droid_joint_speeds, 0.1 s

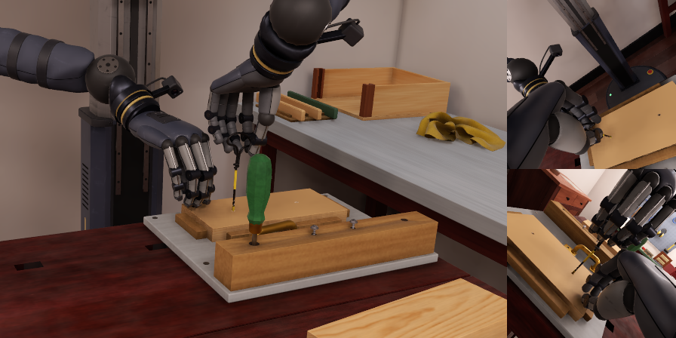R joints 0 34 -49 108 -28 -36 60, 434 -93 37, 37 14 -92, 86 32 39, 0, tips 15 40 124, 21 56 125, 4 55 125, -12 57 121, -28 58 110. L joints 69 -5 -95 42 109 -96 -128, 466 -32 116, -3 0 -100, 100 9 -3, 6, tips 15 -35 124, 21 -56 126, 4 -56 126, -13 -56 122, -28 -57 109. Torso joints 915. Base. Camera 1334 -536 391, -82 49 -29, 49 87 7

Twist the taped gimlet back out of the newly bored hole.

[0.02, -0.01, -0.01, -0.01, 0.01, -0.01, -0.01, 0.76, 0.000, 0.000, 0.000, 0.000, 0.000, 0.000, 0.000, 0.000, 0.000, 0.000, 0.000, 0.000, 0.000, 0.000, 0.000, -0.07, 0.24, 0.13, 0.29, 0.06, 0.28, 0.52, 1.00, 0.000, -0.012, 0.000, 0.000, 0.013, 0.000, -0.001, -0.025, -0.005, 0.000, 0.011, 0.000, 0.000, 0.000, 0.000, 0.000, 0.000, 0.000, 0.00]
